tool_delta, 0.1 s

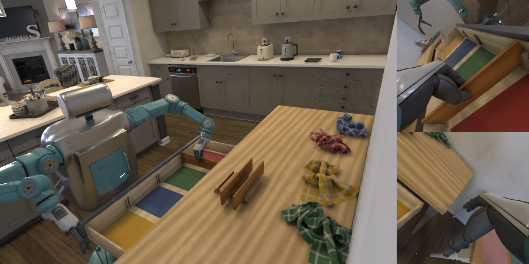R -474 633 598, 0 100 0, 82 0 -58, 96, tips 15 -12 123, 21 106 124, 4 106 125. L -78 807 1310, -3 100 -6, 56 6 83, 3, tips 16 -36 124, 21 -54 126, 5 -55 125. Base. Camera 1616, -5 43 90, 99 11 0

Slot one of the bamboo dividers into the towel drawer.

L500500506500500500497t500486495i499508497m500505498 B500500500
